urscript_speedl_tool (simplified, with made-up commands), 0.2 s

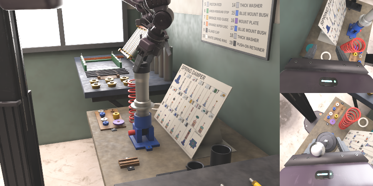R 0 254 1100, -39 88 27, 57 0 82, 67. L 111 275 1454, 30 81 -51, -86 0 -51, 66. Base. Camera 575, -1 31 95, 100 3 0

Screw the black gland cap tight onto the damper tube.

right: speedl(in_tool([0.001, -0.005, 0.001, -0.73, 0.00, 1.37]), a=5)
right: rq_move(126)
left: speedl(in_tool([0.000, 0.000, 0.000, 0.00, 0.00, 0.00]), a=5)
left: rq_move(102)
set_base([0.000, 0.000, 0.00])
